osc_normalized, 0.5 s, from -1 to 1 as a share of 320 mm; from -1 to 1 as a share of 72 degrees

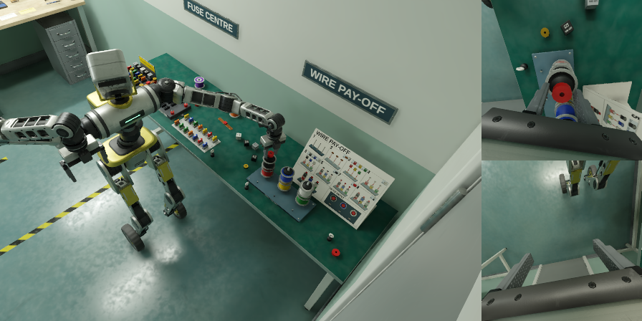R 297 -274 437, 0 0 -100, 0 100 0, 110. L 551 435 184, 0 1 -100, 32 95 1, 45. Base. Camera 1122 -408 1315, -43 48 -77, 70 71 4

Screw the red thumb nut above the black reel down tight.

[0.000, 0.000, 0.000, 0.000, 0.000, 0.000, -1.00, -0.001, -0.001, 0.000, -0.002, -0.003, -0.008, 0.60, 0.000, 0.000, 0.000]
